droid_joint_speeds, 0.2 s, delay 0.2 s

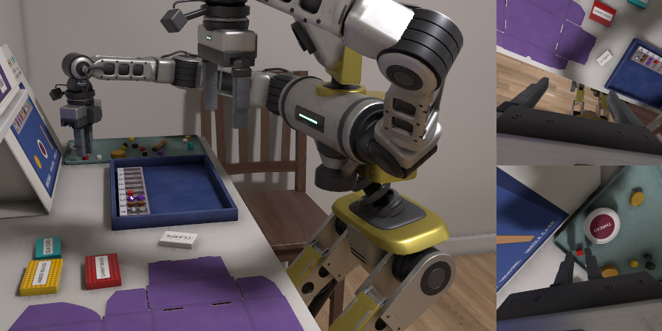R joints 99 56 -92 70 -87 97 -126, 512 -409 31, 0 0 -100, -65 -76 0, 22. L joints 145 41 -109 91 -49 108 -130, 378 205 263, 0 0 -100, 0 -100 0, 110. Torso joints 226. Base. Camera 674 960 456, -39 -86 -33, -92 40 2

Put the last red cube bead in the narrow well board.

[0.00, 0.01, 0.00, 0.01, 0.00, 0.00, 0.00, 0.80, 0.00, 0.00, 0.00, 0.00, 0.00, 0.00, 0.00, 0.00, 0.000, 0.000, 0.000, 0.00]
